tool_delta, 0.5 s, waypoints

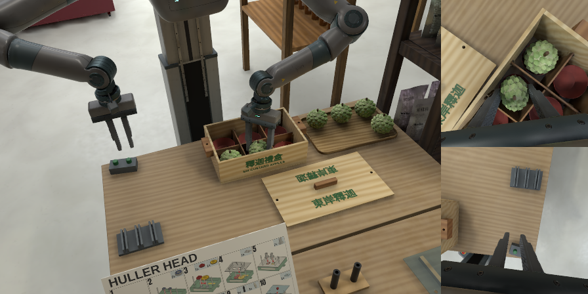R -362 746 892, 0 100 0, -97 1 -26, 26. L 66 906 1005, -7 99 -13, -87 0 50, 67. Base. Camera 1692, -5 66 75, 100 8 0

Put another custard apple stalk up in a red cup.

R500500500 L498500512500500500498 B500500500
